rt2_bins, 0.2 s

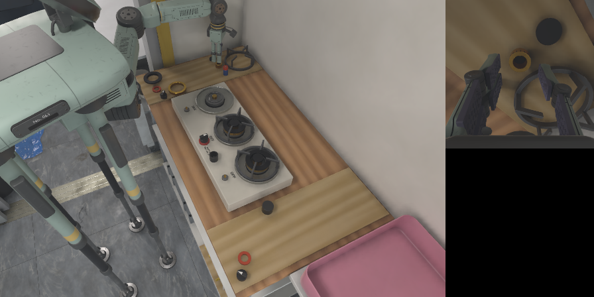R 800 130 874, 0 0 -100, 87 50 0, 47. Base. Camera -59 -781 1763, 43 44 -79, 71 -70 -1

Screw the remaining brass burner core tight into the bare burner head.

0 128 127 125 127 129 140 155 128 128 128
